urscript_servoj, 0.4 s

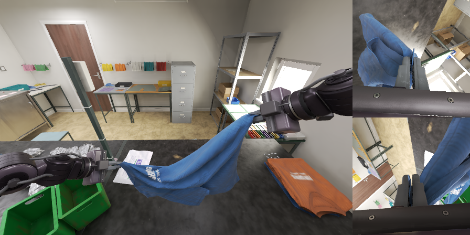R joints 116 77 -70 124 -80 15 52, 471 -231 615, 62 37 -69, -76 6 -65, 3. L joints 124 98 -126 132 -46 -3 33, 466 255 382, 58 -42 -70, 81 15 57, 4. Torso joints 937. Base. Head 0 32. Camera 144 0 830, 85 0 -53, 0 -100 0
servoj([2.0323, 1.3513, -1.2179, 2.1696, -1.3953, 0.2547, 0.9069]) # right
rq_move(247) # right
servoj([2.1717, 1.7034, -2.1913, 2.2974, -0.8080, -0.0450, 0.5750]) # left
rq_move(246) # left
set_torso([0.937])
set_base([0.000, 0.000, 0.0000])
set_head([0.0012, 0.5596])

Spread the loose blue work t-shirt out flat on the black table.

servoj([2.4664, 1.1085, -1.5282, 2.0306, -1.4441, 0.3232, 1.0045]) # right
rq_move(255) # right
servoj([2.0397, 1.5785, -2.3670, 2.1823, -0.5207, 0.0320, 0.5024]) # left
rq_move(255) # left
set_base([0.000, 0.000, -0.0001])
set_head([0.0015, 0.5616])
